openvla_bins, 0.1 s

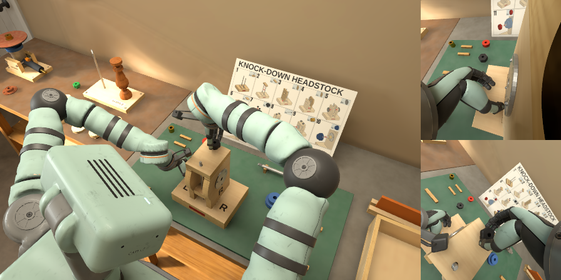R 9 6 894, -5 81 58, 38 -52 76, 27, tips 13 20 104, 20 58 105, 5 60 105. L -60 123 1022, 51 78 37, 7 40 -92, 40, tips 12 -13 105, 20 -65 105, 5 -66 105. Base. Camera 908, -3 -68 -74

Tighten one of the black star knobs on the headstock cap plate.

128 128 128 128 136 136 37 128 128 128 128 127 128 128 127 129 128 128 128 128 128 128 155 128 128 128 128 128 128 128 128 128 128 128 128
